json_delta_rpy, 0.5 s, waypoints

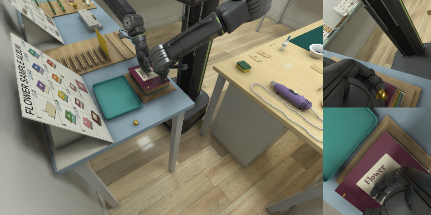R 448 166 885, 22 95 -22, -5 -21 -98, 18, tips 13 24 105, 20 55 105, 5 54 105, -8 34 56, -18 33 50. L 426 244 858, 0 0 -100, 66 76 0, 7, tips 8 -29 103, 21 -50 105, 4 -48 104, -8 -33 52, -17 -33 46. Base. Camera 836 664 1368, -44 -46 -77, -73 68 1

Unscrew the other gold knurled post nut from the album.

{"right": {"position": {"x": 0.5, "y": -0.5, "z": -4.3}, "rotation": {"roll": 0.5, "pitch": -0.2, "yaw": 0.0}, "grip": 0.28, "thumb": {"thumb_x": 0.1, "thumb_y": 0.1, "thumb_z": 0.0}, "index": {"index_x": 0.0, "index_y": -0.2, "index_z": -0.8}, "middle": {"middle_x": 0.9, "middle_y": 9.4, "middle_z": 1.1}, "ring": {"ring_x": 0.0, "ring_y": 0.0, "ring_z": 0.2}, "little": {"little_x": -0.6, "little_y": 0.2, "little_z": -0.2}}, "left": {"position": {"x": 0.0, "y": 1.2, "z": -0.5}, "rotation": {"roll": -0.1, "pitch": -0.2, "yaw": 30.9}, "grip": 0.00, "thumb": {"thumb_x": 10.4, "thumb_y": -22.1, "thumb_z": -9.1}, "index": {"index_x": -3.0, "index_y": 11.2, "index_z": -4.4}, "middle": {"middle_x": -0.1, "middle_y": 9.2, "middle_z": -4.8}, "ring": {"ring_x": 0.0, "ring_y": -0.4, "ring_z": -2.7}, "little": {"little_x": -0.3, "little_y": -0.5, "little_z": -2.7}}, "base": {"forward": -0.1, "left": 0.0, "turn_left": 0.0}}
